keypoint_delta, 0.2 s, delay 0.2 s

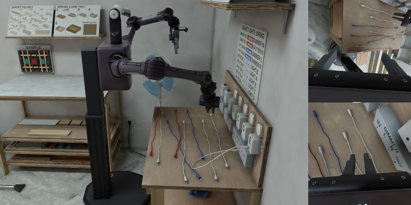R 327 623 1432, 21 84 50, 92 0 -39, 20. L 159 347 1911, 9 87 -49, -3 -49 -87, 110. Base. Camera 1622, 0 37 93, 100 1 0

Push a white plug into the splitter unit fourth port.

R506546584463498500468498522 L500500502500501499500501499 B500500500
